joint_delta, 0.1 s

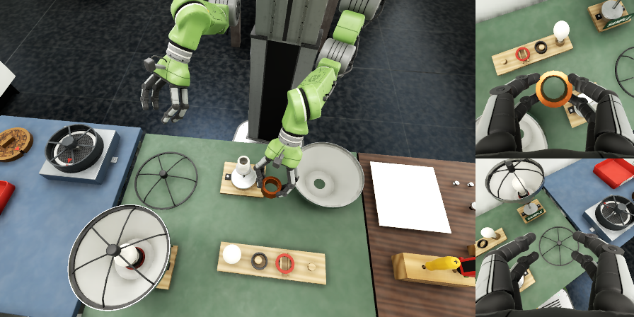R joints -4 -53 78 99 131 103 -101, 479 -245 340, 62 -25 -74, -38 -93 0, 57, tips 18 -37 146, 18 36 147, -18 36 147, -18 -36 147. L joints -13 -22 51 84 149 98 -119, 546 95 207, 50 -10 -86, -21 -98 -1, 41, tips 19 27 146, 18 -30 146, -18 -30 146, -18 28 146. Torso joints 817. Base. Camera 845 98 890, -46 -16 -88, -29 96 -2

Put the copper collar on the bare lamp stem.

R500500500500501499500501t500499500i500500500m500500500r500500500 L430451510547495507507485t499483495i500524493m500525493r500475492 B500500500
